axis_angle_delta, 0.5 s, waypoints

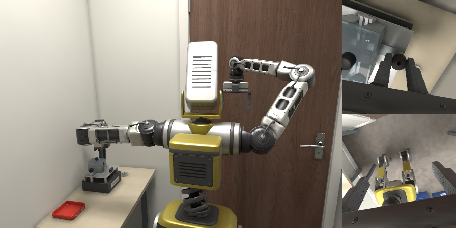R 322 -113 465, 0 0 -100, 0 -100 0, 110. L 293 626 134, 0 0 -100, 99 16 0, 25. Base. Camera -868 -159 707, 93 29 -23, 29 -96 -2

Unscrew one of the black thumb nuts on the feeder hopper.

right position: 0.0 0.0 0.0
left position: 0.0 -0.1 0.1; rotation: 0.00 0.00 1.00 62.6; gripper: 0.0
base: 0.0 0.0 0.0
